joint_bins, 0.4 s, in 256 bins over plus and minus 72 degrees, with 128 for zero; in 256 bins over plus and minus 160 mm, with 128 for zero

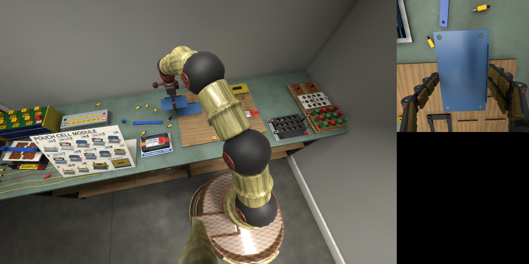R joints -24 36 25 68 0 50 108, 673 287 145, 1 0 -100, 99 11 1, 93. Torso joints 272. Camera 43 190 942, 45 -5 -89, -9 -100 0

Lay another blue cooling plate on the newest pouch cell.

113 114 135 145 128 118 143 162 128
